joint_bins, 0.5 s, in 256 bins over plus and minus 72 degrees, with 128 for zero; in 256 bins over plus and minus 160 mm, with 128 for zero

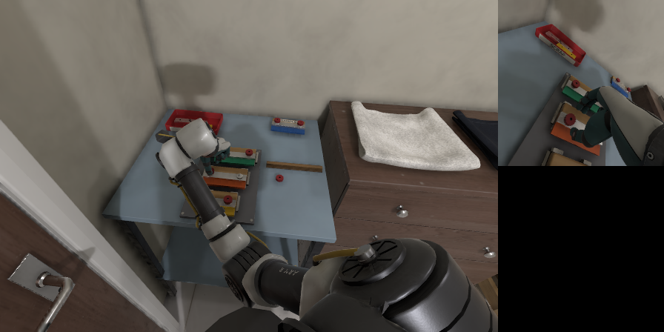R joints 29 0 94 -28 -94 41, 540 -304 78, 0 0 -100, 65 -76 0, 37, tips 15 21 124, 23 73 125, 7 73 125, -10 40 66, -21 39 59. Torso joints 358. Base. Head -39 44. Camera 70 -54 611, 53 -45 -72, -63 -77 2

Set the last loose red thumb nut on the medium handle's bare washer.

111 160 153 160 119 131 97 128 128 128 128 128 128 128 128 128 128 128 128 128 128 128 128 128 128 128 128 128
